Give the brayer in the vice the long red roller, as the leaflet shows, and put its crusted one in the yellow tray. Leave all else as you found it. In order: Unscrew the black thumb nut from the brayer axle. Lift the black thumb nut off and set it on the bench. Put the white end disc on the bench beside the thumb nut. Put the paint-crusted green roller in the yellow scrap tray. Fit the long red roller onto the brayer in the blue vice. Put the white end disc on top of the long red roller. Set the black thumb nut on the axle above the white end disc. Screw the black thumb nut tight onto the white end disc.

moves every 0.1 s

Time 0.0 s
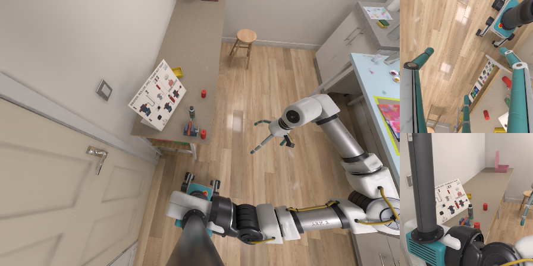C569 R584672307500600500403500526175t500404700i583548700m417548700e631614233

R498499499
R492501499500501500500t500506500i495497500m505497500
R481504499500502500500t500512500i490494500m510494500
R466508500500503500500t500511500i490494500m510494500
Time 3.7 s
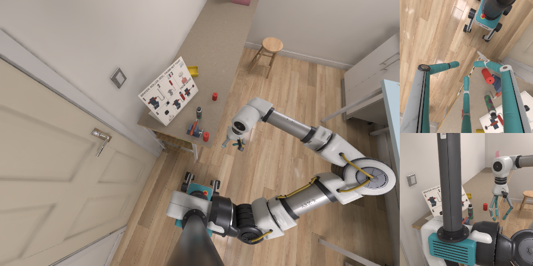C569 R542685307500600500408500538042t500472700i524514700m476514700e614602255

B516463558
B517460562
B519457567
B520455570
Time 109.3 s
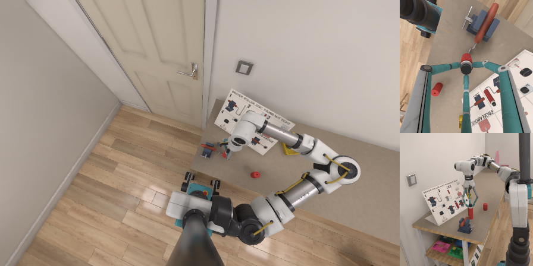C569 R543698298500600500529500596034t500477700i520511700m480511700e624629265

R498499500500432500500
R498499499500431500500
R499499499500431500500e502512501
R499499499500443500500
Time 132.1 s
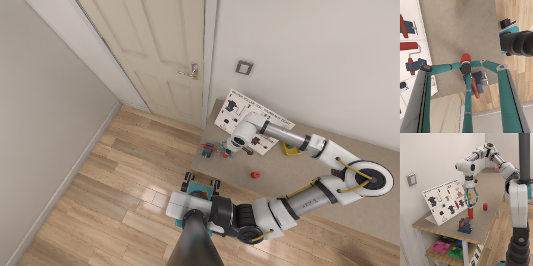C569 R542698298500600500408500461030t500478699i519505698m485516699e619607256

R499476499500499499500i511511501m486503501e501492490
R498466500t500494500e500489488
R498460499i502503500m496500500e500489487
R498458500e500490487
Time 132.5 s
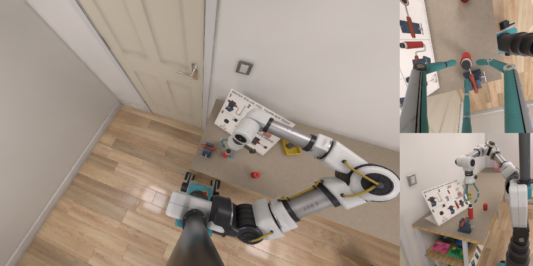C569 R543689298500600501408500460059t500464699i531517699m469519700e618603253

R499462499e500492488
R499467499e500493490
R499476499e501496492
R499485499e501498495
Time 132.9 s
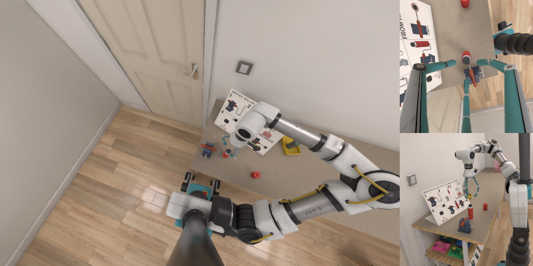C569 R543679298500600500408500460060t500464699i531518699m469518700e617600250

hold
hold
hold
hold
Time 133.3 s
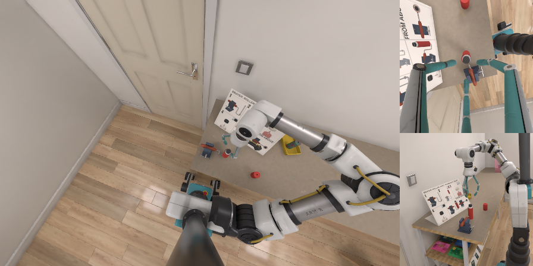C569 R543676298500600500408500460060t500464699i531518699m469518700e617599250

hold
hold
hold
hold
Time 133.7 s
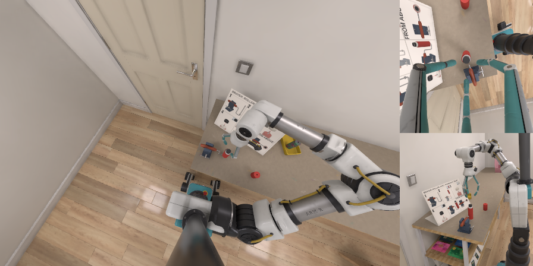C569 R543676298500600500408500460060t500464699i531518699m469518700e617599250

hold
hold
hold
hold
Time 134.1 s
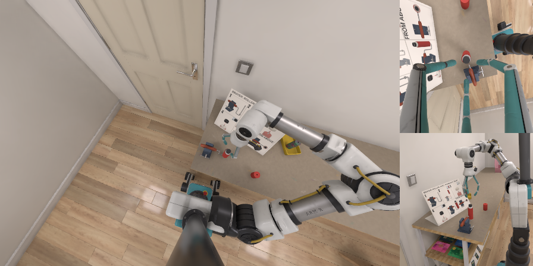C569 R543676298500600500408500460060t500464699i531518699m469518700e617599250

done
